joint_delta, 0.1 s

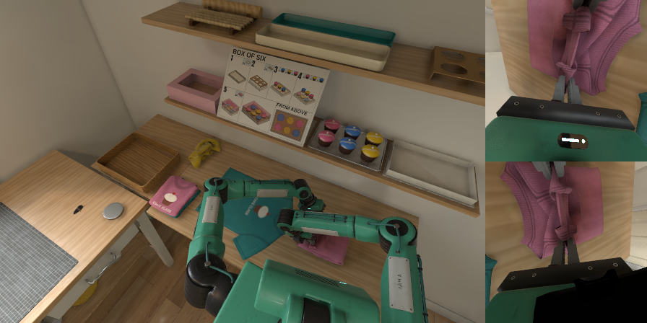R joints 91 -5 -115 93 81 -101 95, 494 21 51, 21 -57 -80, 0 -81 58, 7. L joints 69 32 -82 91 92 -57 -128, 616 20 53, 2 -58 -81, 0 81 -58, 7. Torso joints 677. Base. Camera -45 64 1091, 58 33 -75, 49 -87 0

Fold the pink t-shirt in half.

R495492496490499497498501 L492502503496506505486499 B500500500
